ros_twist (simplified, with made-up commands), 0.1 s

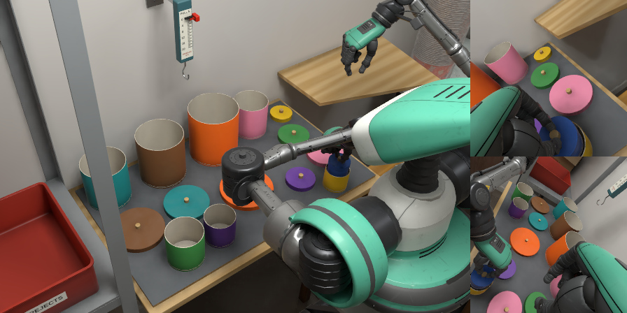R 419 -282 352, -1 0 -100, 31 95 -1, 11, tips 15 28 125, 15 65 125, 6 44 74, -10 40 66, -22 39 60. L 355 -207 125, -3 -18 -98, -99 14 0, 4, tips 15 -32 124, 16 -56 126, 7 -45 64, -10 -43 57, -22 -42 52. Base. Camera -295 696 1111, 57 -46 -68, -61 -79 3

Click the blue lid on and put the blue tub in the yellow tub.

right_twist: {linear: {x: 0.000, y: 0.000, z: 0.000}, angular: {x: 0.00, y: 0.00, z: 0.00}}
right_gripper: {position: 0.011}
right_thumb: {thumb_x: 0.000, thumb_y: 0.000, thumb_z: 0.000}
right_index: {index_x: 0.000, index_y: 0.000, index_z: 0.000}
right_middle: {middle_x: 0.000, middle_y: 0.000, middle_z: 0.000}
right_ring: {ring_x: 0.000, ring_y: 0.000, ring_z: 0.000}
right_little: {little_x: 0.000, little_y: 0.000, little_z: 0.000}
left_twist: {linear: {x: 0.002, y: -0.001, z: -0.072}, angular: {x: 0.00, y: 0.00, z: 0.00}}
left_gripper: {position: 0.000}
left_thumb: {thumb_x: 0.000, thumb_y: 0.000, thumb_z: 0.000}
left_index: {index_x: 0.000, index_y: 0.000, index_z: 0.000}
left_middle: {middle_x: 0.000, middle_y: 0.000, middle_z: 0.000}
left_ring: {ring_x: 0.000, ring_y: 0.000, ring_z: 0.000}
left_little: {little_x: 0.000, little_y: 0.000, little_z: 0.000}
cmd_vel: {linear: {x: 0.000, y: 0.000}, angular: {z: 0.00}}
